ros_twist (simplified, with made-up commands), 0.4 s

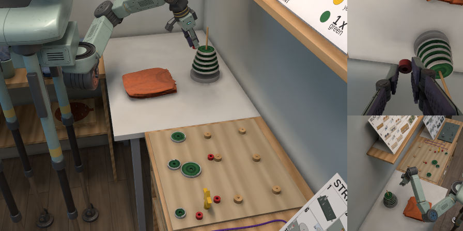R 681 167 1047, 38 11 -92, -28 96 0, 19. Base. Camera 450 -1233 1728, 8 80 -60, 99 -10 0

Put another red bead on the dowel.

twist: {linear: {x: 0.106, y: 0.195, z: 0.073}, angular: {x: 0.00, y: -0.02, z: -0.13}}
gripper: {position: 0.010}
cmd_vel: {linear: {x: 0.000, y: 0.000}, angular: {z: 0.000}}
